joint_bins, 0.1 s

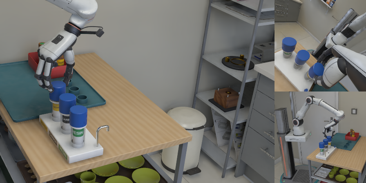R joints 14 32 87 -48 120 131, 508 -158 179, 0 -2 -100, -100 7 0, 50, tips 20 31 176, 34 102 178, 8 102 177, -14 60 80, -31 59 73. Torso joints 556. Base. Camera -385 -1318 915, 67 58 -46, 68 -73 8

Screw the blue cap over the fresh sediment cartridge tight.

137 129 126 148 126 159 66 128 128 128 128 128 128 128 129 128 128 128 128 128 128 128 128 128 128 128
